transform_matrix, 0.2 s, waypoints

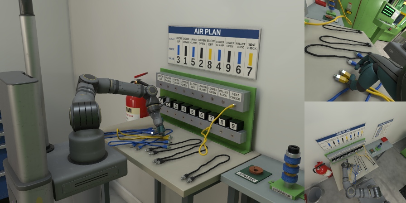R 480 59 878, 32 -15 -93, -66 -75 -11, 8, tips 15 24 89, 15 54 90, 5 36 61. Base. Camera -359 -955 1426, 58 77 -28, 80 -60 0
matrix: 0.681 -0.656 0.324 0.480 -0.650 -0.746 -0.145 0.059 0.337 -0.112 -0.935 0.878; gripper: 0.008; thumb: 0.015 0.024 0.089; index: 0.015 0.054 0.090; middle: 0.005 0.036 0.061
base: 0.000 0.000 0.000

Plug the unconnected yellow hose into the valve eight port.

matrix: 0.668 -0.640 0.379 0.484 -0.668 -0.740 -0.075 0.051 0.329 -0.204 -0.922 0.858; gripper: 0.009; thumb: 0.015 0.023 0.090; index: 0.014 0.056 0.091; middle: 0.005 0.036 0.062
base: 0.000 -0.001 0.000
